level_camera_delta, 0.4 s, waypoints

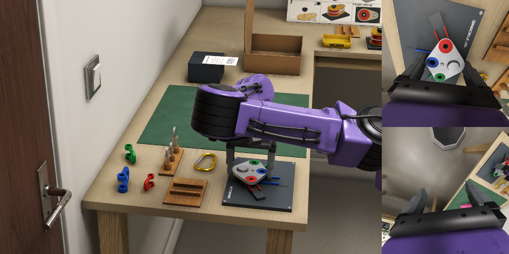R 513 488 1452, 0 100 0, -89 0 -47, 94. L 146 800 1363, 0 100 0, -98 0 19, 88. Camera 839, 0 45 89, 100 0 0

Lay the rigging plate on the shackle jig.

R500500500 L500500500500499499506
